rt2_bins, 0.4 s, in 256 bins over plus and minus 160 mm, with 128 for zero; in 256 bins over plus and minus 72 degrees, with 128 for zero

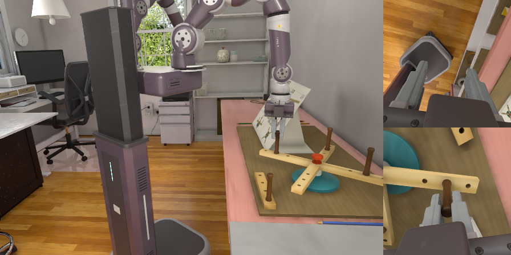R 196 -490 155, 0 0 -100, -35 94 0, 17. L 442 189 313, 0 0 -100, 64 -76 0, 56. Base. Camera -657 -855 472, 70 65 -30, 67 -74 -4

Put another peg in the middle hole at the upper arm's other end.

0 128 128 128 128 128 128 141 128 128 128 128 128 128 103 128 128 128
